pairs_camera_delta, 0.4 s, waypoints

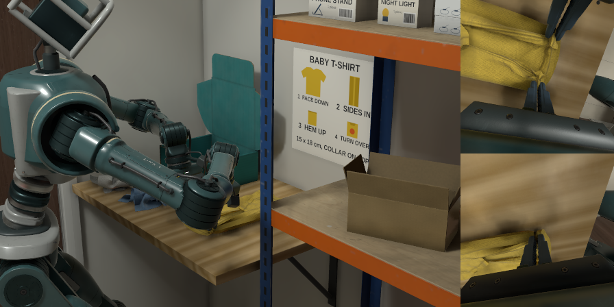R -49 181 1766, -17 84 52, -77 21 -60, 6. L -112 154 1847, 18 98 13, -76 22 -61, 4. Base. Camera 754, -1 -95 -31

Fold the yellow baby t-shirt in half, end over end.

R: position x=+13 y=-33 z=+0 rotation rx=+0.7 ry=+0.8 rz=-1.0 grip=-2 | L: position x=+13 y=-34 z=-1 rotation rx=+0.9 ry=+0.3 rz=-1.0 grip=-1 | base forward=+0 left=+0 turn_left=+0.0
